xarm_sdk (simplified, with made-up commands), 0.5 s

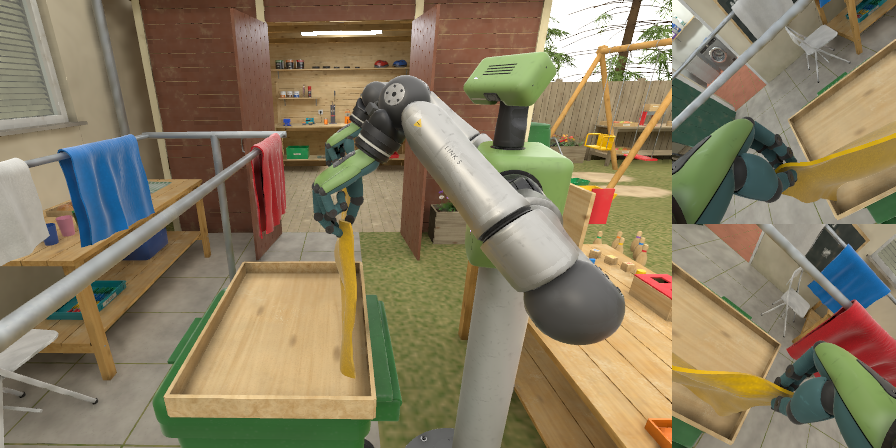R 475 30 1253, -5 -2 -100, 96 26 -6, 0, tips 14 35 126, 25 49 125, 5 51 125, -10 43 56, -22 42 50. L 365 443 1253, -5 -2 -100, -97 -25 5, 0, tips 17 -38 124, 24 -53 125, 5 -49 124, -10 -43 56, -22 -42 51. Camera 217 979 1473, 26 -90 -36, -96 -27 -1
right.set_servo_cartesian([475.0, 30.2, 1253.1, -176.8, 0.3, 105.1])
right.set_gripper_position(1)
right.move_thumb(13.9, 34.9, 125.7)
right.move_index(24.9, 48.9, 125.2)
right.move_middle(5.3, 51.1, 124.9)
right.move_ring(-10.3, 43.2, 56.0)
right.move_little(-21.9, 41.7, 50.4)
left.set_servo_cartesian([365.3, 442.9, 1253.2, 177.0, -0.1, -75.5])
left.set_gripper_position(0)
left.move_thumb(16.7, -38.0, 124.0)
left.move_index(24.3, -52.8, 124.9)
left.move_middle(5.4, -49.3, 123.8)
left.move_ring(-9.8, -42.7, 55.8)
left.move_little(-21.8, -41.8, 50.9)

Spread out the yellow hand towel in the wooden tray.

right.set_servo_cartesian([475.0, 30.1, 1253.2, -176.7, 0.3, 105.1])
right.set_gripper_position(0)
right.move_thumb(17.1, 61.0, 116.5)
right.move_index(21.0, 38.7, 121.6)
right.move_middle(5.4, 41.4, 120.3)
right.move_ring(-10.4, 43.4, 55.9)
right.move_little(-21.5, 41.7, 50.4)
left.set_servo_cartesian([365.3, 442.9, 1253.3, 176.9, -0.1, -75.5])
left.move_thumb(17.1, -56.9, 116.5)
left.move_index(21.3, -44.1, 121.5)
left.move_middle(5.5, -44.0, 120.9)
left.move_ring(-10.0, -42.6, 55.7)
left.move_little(-21.2, -41.0, 51.6)
